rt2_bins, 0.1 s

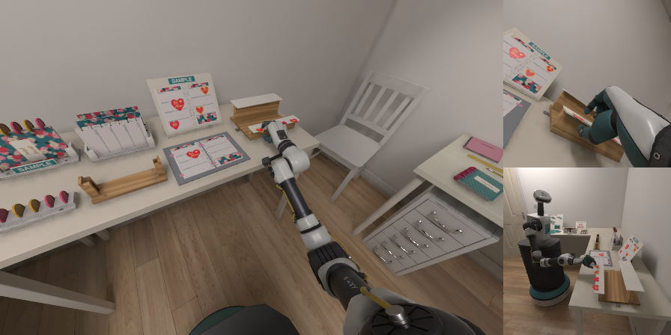R 700 -391 850, 84 -4 -54, 54 -2 84, 13, tips 15 27 125, 15 67 125, 6 43 74, -10 40 66, -22 39 60. Base. Head -26 34. Camera 177 -43 1262, 60 -36 -71, -43 -90 9

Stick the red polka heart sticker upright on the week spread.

0 129 128 128 128 128 128 220 128 128 128 128 128 128 128 128 128 128 128 128 128 128 128 128 128 128 128 128
